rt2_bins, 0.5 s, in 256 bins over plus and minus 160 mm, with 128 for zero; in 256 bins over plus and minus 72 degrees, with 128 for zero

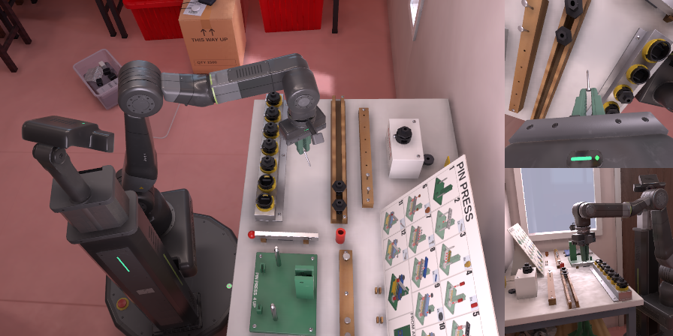R 2 -508 112, 2 0 -100, -33 95 -1, 9. Base. Camera -758 -384 1155, 57 1 -82, -13 -99 -11

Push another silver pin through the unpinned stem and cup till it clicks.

0 141 199 129 113 165 175 254 128 128 128
